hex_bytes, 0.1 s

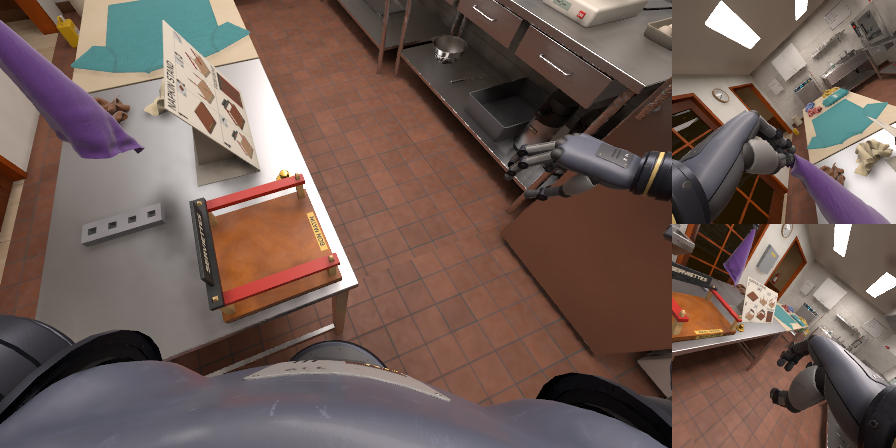R 332 381 305, -32 91 28, -67 -42 61, 34, tips 15 22 125, 24 71 126, 6 72 125, -10 40 66, -21 39 60. L -584 140 504, -24 82 53, 33 58 -75, 0, tips 14 -40 125, 24 -49 125, 6 -50 126, -10 -43 56, -22 -42 51. Base. Head 5 60. Camera 659, 0 87 50, 100 0 0

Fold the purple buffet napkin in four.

7FF8087F0800800800A438008008008008008008008008008008008008008008007FE7F27EE800800800FFF800800800800800800800800800800800800800800800800800800800800
